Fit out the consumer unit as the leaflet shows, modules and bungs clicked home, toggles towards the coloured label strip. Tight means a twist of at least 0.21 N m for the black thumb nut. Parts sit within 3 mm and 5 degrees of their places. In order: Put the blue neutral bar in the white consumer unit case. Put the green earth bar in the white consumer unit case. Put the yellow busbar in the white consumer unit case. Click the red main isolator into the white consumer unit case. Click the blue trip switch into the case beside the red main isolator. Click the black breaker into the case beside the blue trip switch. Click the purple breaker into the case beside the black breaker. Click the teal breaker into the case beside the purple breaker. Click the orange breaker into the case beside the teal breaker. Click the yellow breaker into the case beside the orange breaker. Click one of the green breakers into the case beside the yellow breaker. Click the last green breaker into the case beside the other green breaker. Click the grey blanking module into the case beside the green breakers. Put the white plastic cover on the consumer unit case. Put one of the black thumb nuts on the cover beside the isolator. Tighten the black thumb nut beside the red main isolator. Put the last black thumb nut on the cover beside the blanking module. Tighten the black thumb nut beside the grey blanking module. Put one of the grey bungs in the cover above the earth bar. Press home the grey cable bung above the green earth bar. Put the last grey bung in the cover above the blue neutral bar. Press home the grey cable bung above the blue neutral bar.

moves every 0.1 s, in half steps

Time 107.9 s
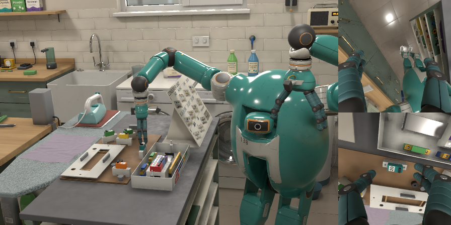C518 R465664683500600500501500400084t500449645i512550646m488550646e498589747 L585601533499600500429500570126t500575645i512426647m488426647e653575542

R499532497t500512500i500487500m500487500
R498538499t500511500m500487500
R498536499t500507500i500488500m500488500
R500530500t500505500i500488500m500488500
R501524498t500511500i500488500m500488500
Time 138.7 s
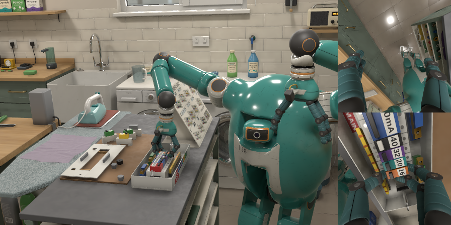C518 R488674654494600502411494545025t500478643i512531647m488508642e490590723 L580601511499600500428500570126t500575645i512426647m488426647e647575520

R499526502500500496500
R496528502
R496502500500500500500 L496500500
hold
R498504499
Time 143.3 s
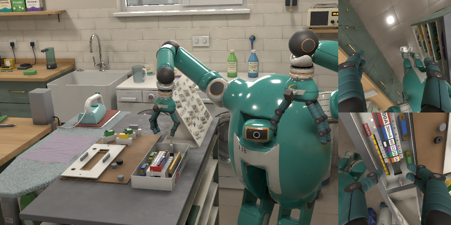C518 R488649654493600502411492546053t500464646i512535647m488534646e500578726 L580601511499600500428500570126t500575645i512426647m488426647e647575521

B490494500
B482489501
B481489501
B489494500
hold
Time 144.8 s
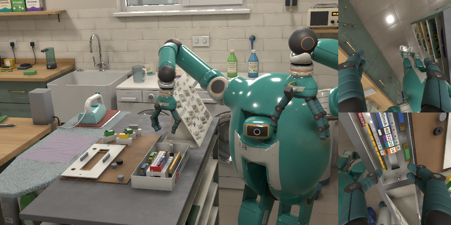C518 R489649663493600503411492545056t500463646i512536647m488536647e503577734 L582601519499600500428500570126t500575645i512426647m488426647e649575528

R456512548499498497500t500485500i500515500m500516500
R438516570t500488500
R424518585498496499500
R419520591498496499500
R417520594499496497500
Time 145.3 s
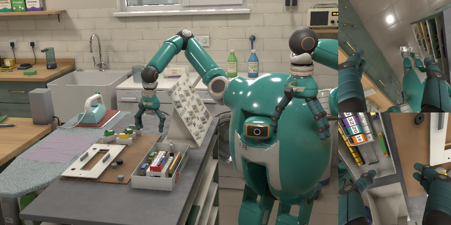C518 R471654684495600501410495543084t500449646i512550647m488550647e516568737 L582601519499600500428500570126t500575645i512426647m488426647e649575528

R417520594499496497500
R417520594499494497500
R417520594499494497500
R419522591499496497500
R422522589499496497500
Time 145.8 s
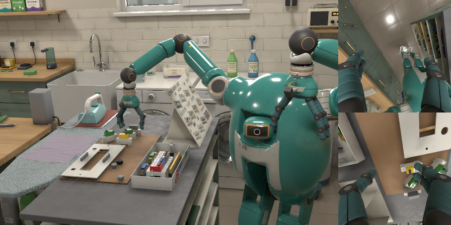C518 R451659707499600500408499540084t500449646i512550647m488550647e513572738 L582601519499600500428500570126t500575645i512426647m488426647e649575528

R432520576
R446518561
R468520537502498501500
R486522515
R496514502
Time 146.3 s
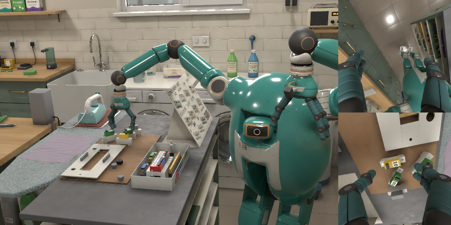C518 R439665721500600500407501538084t500449646i512550647m488550647e506578738 L582601519499600500428500570126t500575645i512426647m488426647e649575528

hold
hold
hold
hold
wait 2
R502514497500502500500t500510500i500493500m500491500
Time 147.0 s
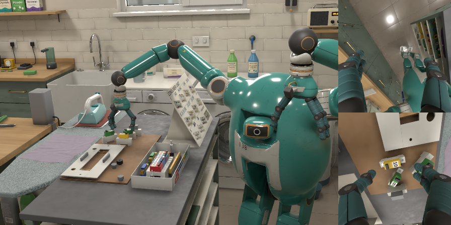C518 R439665721500600500407500538084t500449646i512550647m488550647e506578738 L582601519499600500428500570126t500575645i512426647m488426647e649575528

R505528496500504500500t500513500i500489500m500488500
R505534496i500489500m500488500
R505530496500502500500i500489500m500488500
R502526497t500506500i500488500m500488500
R501520498t500511500i500488500m500488500
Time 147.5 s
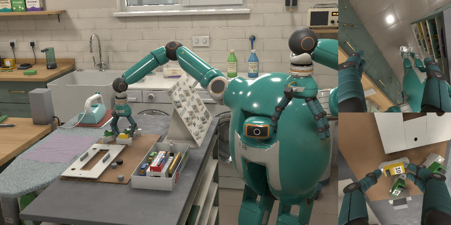C518 R440673720500600500408500540053t500463646i512534647m488532647e504580737 L582601519499600500428500570126t500575645i512426647m488426647e649575528

Rt500512500i500487500m500488500
R500504500t500512500i500493500m500495500
Rt500503500i500494500m500495500
Rt500505498i500495498m500498499
R499500502t500511496i500489497m500493498
Rt500519493i500483495m500488496
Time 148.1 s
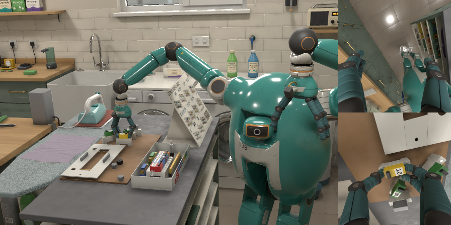C518 R440674720500600500408500540036t500472646i512528647m488522646e504580737 L582601519499600500428500570126t500575645i512426647m488426647e649575528

Rt500520493i500482494m500488496
R500498500i500480494m500491497
R501486498i500478494
R502466497t500516495i500476493m500498500
R512438484
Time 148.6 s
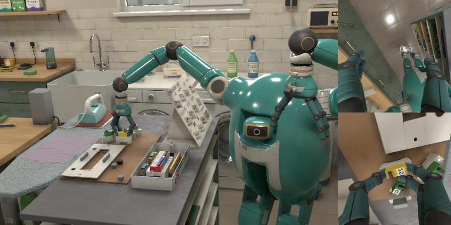C518 R440671719500600500408500540027t500476644i512530647m488510642e505579737 L582601519499600500428500570126t500575645i512426647m488426647e649575528

R527420467500502500500
R552430442
R570454421e538474507
R579478410
R582492405499502497500
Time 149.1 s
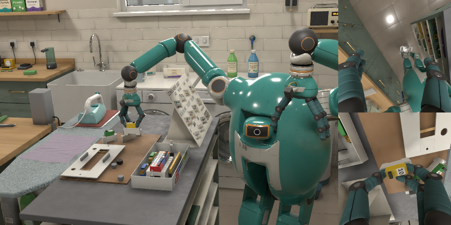C518 R454656703499600501409499541027t500476645i512530647m488510642e514571739 L582602519500600500428500570126t500575645i512426647m488426647e649576528

R582500405
R582500405498502499500
R583500406498502499500
R583502406
R580510408499502497500
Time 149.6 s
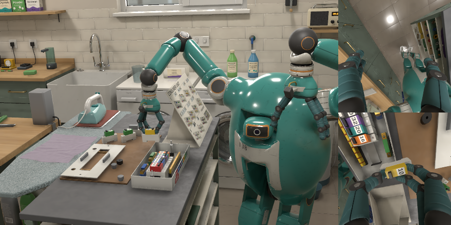C518 R476656677499600500409499542027t500476645i512530647m488510642e512571737 L582601519499600500428500570126t500575645i512426647m488426647e649575528

R573522416
R554542439
R532556463498502499500
R513548482
R504532493
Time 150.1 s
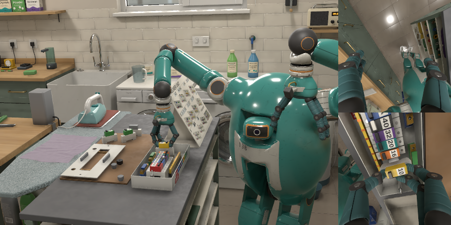C518 R489667662500600500410500543027t500476645i512530647m488510642e497583732 L582602519499600500428500570126t500575645i512426647m488426647e649576528

R501516498
hold
hold
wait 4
R501500498
R503502495501500503500
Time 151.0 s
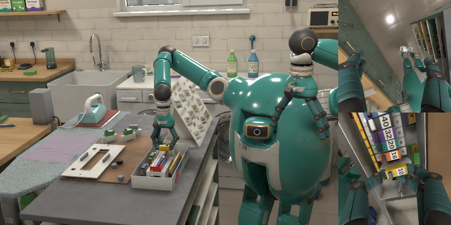C518 R489669662500600500410500544027t500476645i512530647m488510642e496584732 L582601519499600500428500570126t500575645i512426647m488426647e649576528

R502504492501502505500
R504506490501502505500
R502506489501502505500
R502504489t500515495i500475492
R504504490501502503500
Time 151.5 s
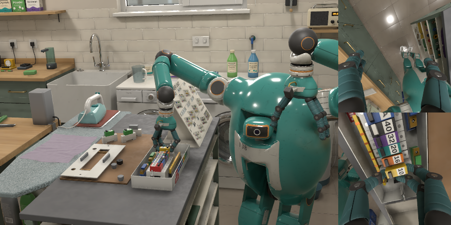C518 R489670660496600501411496545027t500476645i512530647m488510642e492589731 L582601519499600500428500570126t500575645i512426647m488426647e649576528

R501508494
R501510498
R500510500
R500508500
R500510500
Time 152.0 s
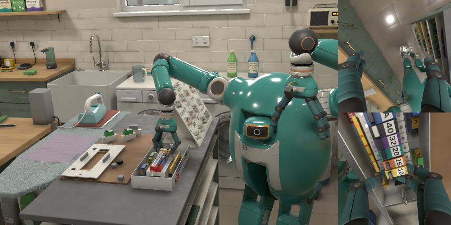C518 R489672659495600501411495545027t500476645i512530647m488510642e490592730 L582601519499600500428500570126t500575645i512426647m488426647e649575528

R499512502498500499500
R499516502
R499516502499500497500
R499520502t500515496i500478494
R499520502499500495500i500476493
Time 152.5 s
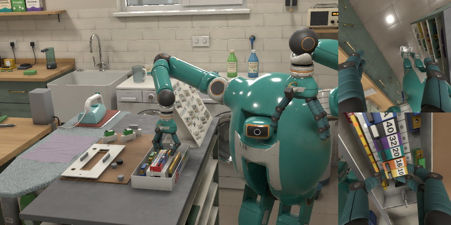C518 R489674659495600500411496545027t500476644i512530647m488510642e490593730 L582602519499600500428500570126t500575645i512426647m488426647e649576528

R499522502t500517494i500479495
R499524502
R499528502
R499532502
R497500501 L496500500
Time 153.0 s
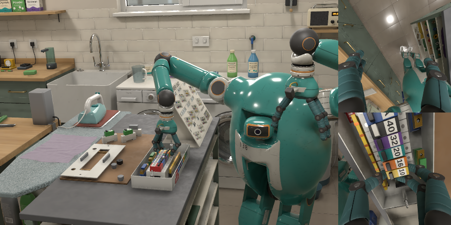C518 R490674658496600499411497545026t500478643i512532646m488510642e491592730 L582602519499600500428500570126t500575645i512426647m488426647e649576528

hold
hold
hold
hold
R497504501
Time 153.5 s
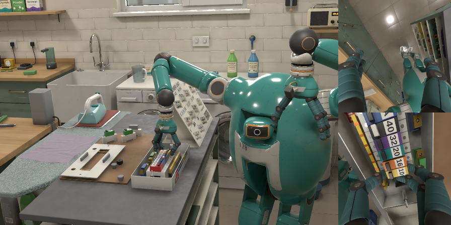C518 R490674659497600499411498545026t500477644i512531647m488510642e491592730 L582602519499600500428500570126t500575645i512426647m488426647e649576528

R499502502
R499498502500500500500
R500494500502500501500
R500490500502500504500
R500488500502500504500t500518494m500499500
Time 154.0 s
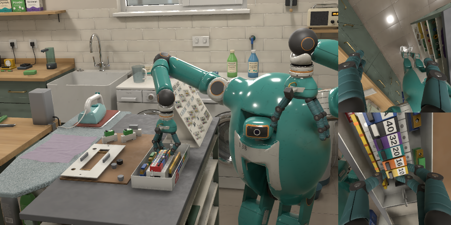C518 R490673659496600500411496545026t500477644i512531647m488510642e491592730 L582602519499600500428500570126t500575645i512426647m488426647e649576528

hold
hold
L500502500
Rt500514495i500477494m500501501
R500500500
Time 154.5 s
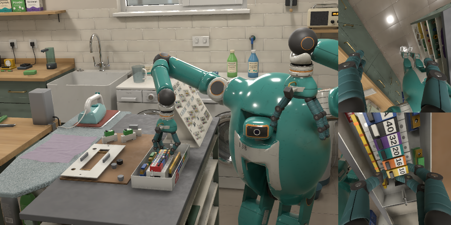C518 R490673659495600501411495545026t500478645i512532648m488509643e490592730 L582601519499600500428500570126t500575645i512426647m488426647e649576528

hold
R502498501
hold
R500500500
hold
hold
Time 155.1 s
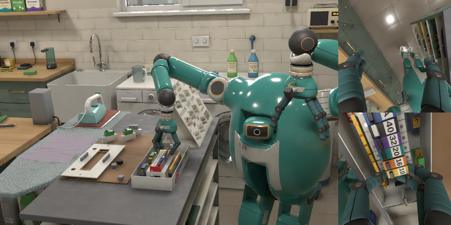C518 R490673659495600501411495545026t500478645i512532648m488510643e490593730 L582602519499600500428500570126t500575645i512426647m488426647e649576528

hold
R500494500t500512496i500481496
R500492500t500505499i500492499
R500492500t500499500i500501500
R500492500t500498500i500502500m500502500
R502494501t500498499i500503499m500504500
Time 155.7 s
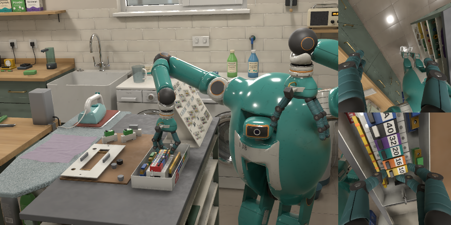C518 R489672659495600501411495545030t500476645i512534649m488511643e491592730 L582602519499600500428500570126t500575645i512426647m488426647e649576528

R502496501t500497499i500504499m500505500
R499486502t500490500i500508499m500519502
R494470506500496500500t500482501i500515499m500528503
R479450522500488500500t500476501i500519499m500533503
R459440540501478498500i500513499
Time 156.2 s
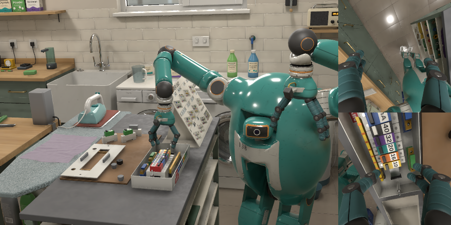C518 R486663662495600501408495540073t500456646i512551647m488541647e496584732 L582602519499600500428500570126t500575645i512426647m488426647e649576528

R436456562501468498500i500504499m500514500
R419480579501460498500i500498500
R411494588501454498500i500497500
R410498590501452498500
R412498589500448500500
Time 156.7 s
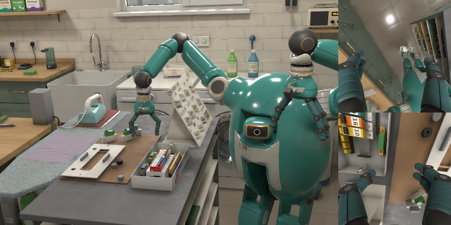C518 R464659684497600500400497502084t500449646i512551647m488550647e511571736 L582602519499600500428500570126t500575645i512426647m488426647e649576528

R412498589500446500500
R411498588503446499500
R411500588503448499500
R411500588502448501500
R412498589502450501500
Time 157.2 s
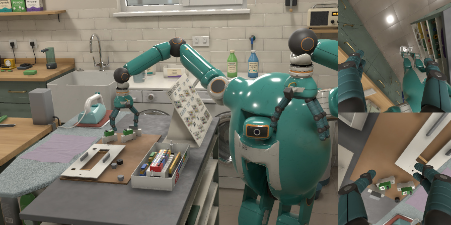C518 R441659709499600499411499455084t500449646i512551647m488550647e508576737 L582602519499600500428500570126t500575645i512426647m488426647e649576528

R413498588502456501500
R416500584502462501500
R428502571502470501500
R444504557502478501500
R465510535502488501500
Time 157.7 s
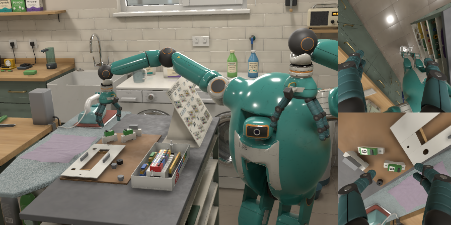C518 R422659728500600499427500432084t500449646i512551647m488550647e497587734 L582602519499600500428500570126t500575645i512426647m488426647e649576528

R484518514
R495514504
hold
hold
hold
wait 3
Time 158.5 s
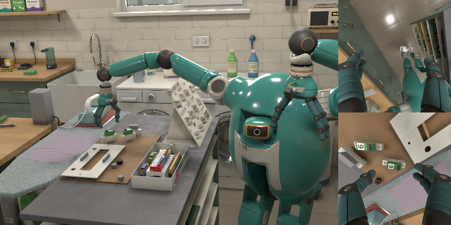C518 R421661729500600500427500431084t500449646i512551647m488550647e495589734 L582602519499600500428500570126t500575645i512426647m488426647e649576528

R501514498
R501530498
R501538498499498497500
R500536500
R501534498
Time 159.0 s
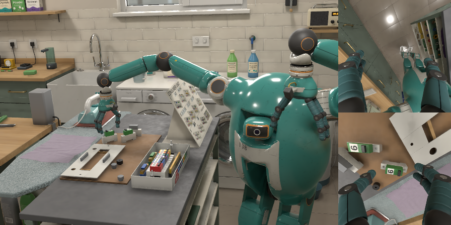C518 R421669729501600500428500431084t500449646i512551647m488550647e493591733 L582602519499600500428500570126t500575645i512426647m488426647e649576528

R503530499
R502526501
R500520500
hold
R500502500
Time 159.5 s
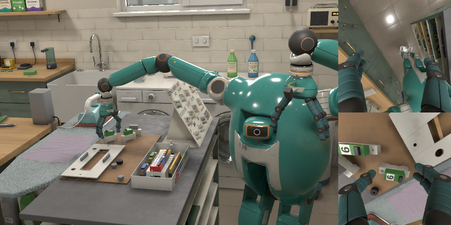C518 R422674729501600500428500431084t500449646i512551647m488550647e492593733 L582602519499600500428500570126t500575645i512426647m488426647e649576528

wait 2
Rt500508500i500492500m500491500
Rt500512500i500488500m500488500
Ri500488500m500488500
Rt500507500i500488500m500488500
Rt500504500i500488500m500488500
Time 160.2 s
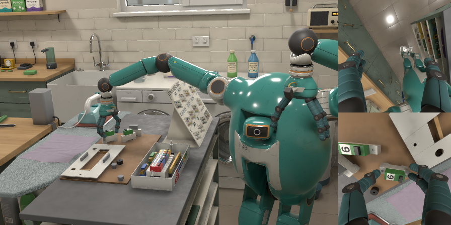C518 R422674729501600500428500431061t500460646i512538647m488537647e492593733 L582602519499600500428500570126t500575645i512426647m488426647e649576528

Rt500509500i500488500m500488500
Rt500512500i500488500m500488500
Rt500512500i500494500m500495500
Ri500494500m500501500
Rt500504499i500498499m500496499
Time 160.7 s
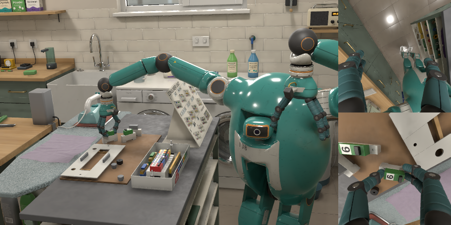C518 R422674729501600500428500431038t500471646i512525647m488528647e492593733 L582602519499600500428500570126t500575645i512426647m488426647e649576528

Rt500510497i500492498m500488497
Rt500516494i500488496m500481495
Rt500518494i500488496m500480494
Rt500518494i500490497m500478494
hold
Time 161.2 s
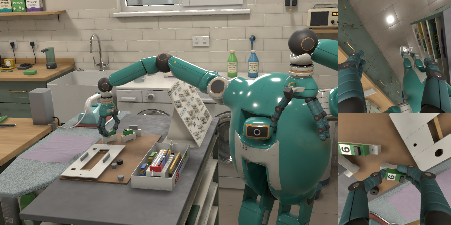C518 R422674729501600500428500431030t500474645i512513643m488528647e492593733 L582602519499600500428500570126t500575645i512426647m488426647e649576528

R500498500m500477493
R500486500
R502468497500494500500
R512436488501478503500
R526414476501460503500
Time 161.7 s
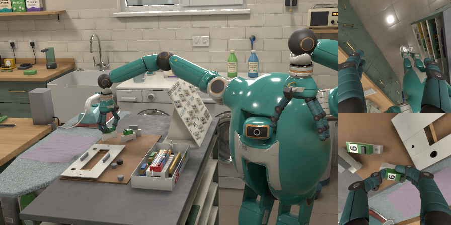C518 R422667728500600500433500426027t500474645i512509642m488528647e495589734 L581602519499600500428500570126t500575645i512426647m488426647e649576528

R550418456500442500500
R573438434501432498500
R584464425501424498500e555460522
R587486422500420500500
R585498426498420499500
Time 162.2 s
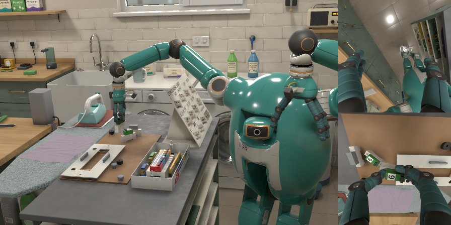C518 R441653711499600501490501400027t500474645i512509642m488528647e508577739 L582602519500600500428500570126t500575645i512426647m488426647e649576528

R583500426498420499500
R580500427498420499500
R580502427498420499500
R580500427499420497500
R583500426501420498500
